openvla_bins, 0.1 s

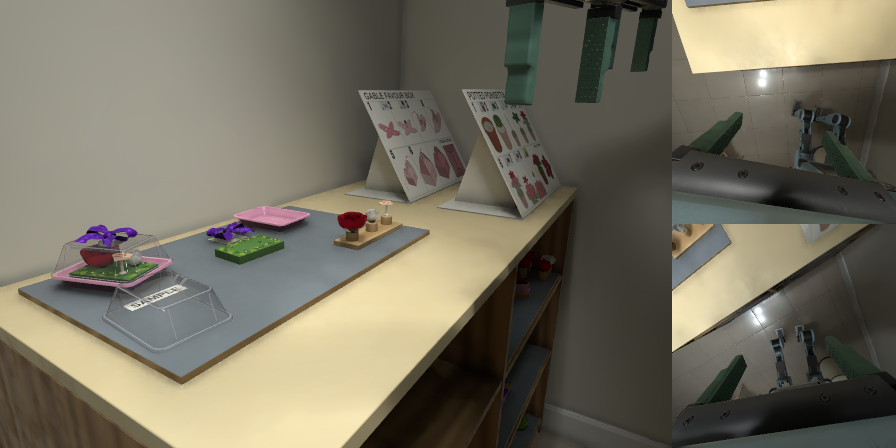R 412 -232 647, 0 96 28, 79 -17 59, 110. L 195 -118 397, 0 96 28, 79 -17 59, 110. Base. Camera 259, -1 -96 -28

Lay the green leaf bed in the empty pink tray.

128 128 128 128 128 128 255 128 128 128 128 128 128 255 142 132 123
